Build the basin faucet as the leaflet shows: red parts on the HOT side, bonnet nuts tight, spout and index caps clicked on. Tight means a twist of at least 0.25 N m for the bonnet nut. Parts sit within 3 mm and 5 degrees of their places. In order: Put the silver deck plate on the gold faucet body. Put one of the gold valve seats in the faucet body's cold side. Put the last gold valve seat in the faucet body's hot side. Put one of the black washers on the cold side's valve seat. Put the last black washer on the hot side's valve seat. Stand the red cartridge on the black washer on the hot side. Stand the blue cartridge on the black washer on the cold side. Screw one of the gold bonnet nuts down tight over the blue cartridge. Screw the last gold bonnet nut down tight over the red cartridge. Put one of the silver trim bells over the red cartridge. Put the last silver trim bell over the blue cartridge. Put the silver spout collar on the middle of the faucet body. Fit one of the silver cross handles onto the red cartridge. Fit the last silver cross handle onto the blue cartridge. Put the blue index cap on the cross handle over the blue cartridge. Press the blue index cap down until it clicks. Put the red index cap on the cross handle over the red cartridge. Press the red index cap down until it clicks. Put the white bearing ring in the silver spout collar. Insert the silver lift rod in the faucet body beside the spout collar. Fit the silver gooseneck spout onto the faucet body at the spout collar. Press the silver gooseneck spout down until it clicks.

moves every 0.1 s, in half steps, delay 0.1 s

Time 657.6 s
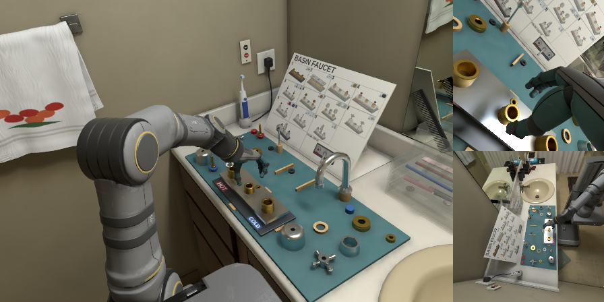C533 R502635428499600500587500549055t513510605i520586605m505569605e458558344

R516382492500500500500t500504500i500494501m500500499
R538384478t500499500i500496501m500499500
R569398459500502500500t500502500i500494500m500497500
R598420441500504500500i500492499
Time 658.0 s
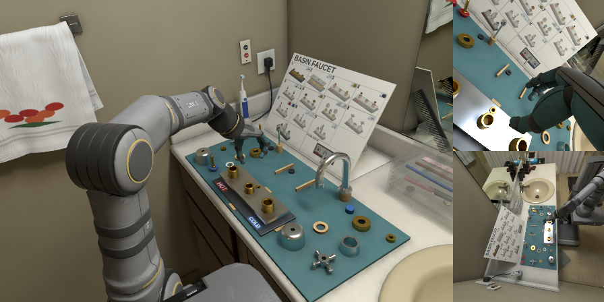C533 R505619426499600500587500549047t513514605i520582606m505565605e458557339

R617442431i500491499
R628458425499504498500t500502500i500490500
R632472421499504498500i500488500
R634480420499506498500i500494500
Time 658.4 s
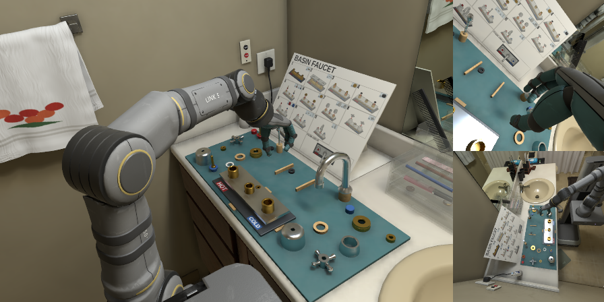C533 R522610416499600500588500547036t513517605i520570605m505561605e459556335

R636488419t500509498m500496499
R636492419500504500500t500501500i500497500m501500500
R636498419500504500500t500502500i500498500m500499500
R636502419501504497500t500496501i500495500m500502501
